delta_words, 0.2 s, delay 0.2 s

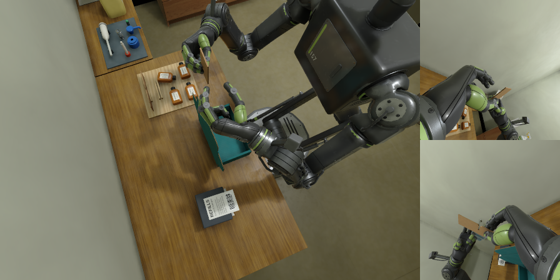R -24 457 354, 29 -8 -95, -96 -1 -29, 0, tips 16 40 124, 23 54 125, 7 52 126, -10 42 56, -22 41 51. L 13 415 255, -30 -16 94, 95 1 31, 34, tips 15 -22 124, 24 -71 125, 6 -71 125, -10 -41 66, -22 -39 60. Base. Camera 1631, -1 95 31, 100 1 0

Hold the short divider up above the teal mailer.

R right 9 up 10 near 8 tipnear 3 tipright 1t501517493i498493497m498490495r500500500l501500500 L left 4 away 8 cw 1 close 1t500500500i500500500m500500500r500500500l500500500 B500500500
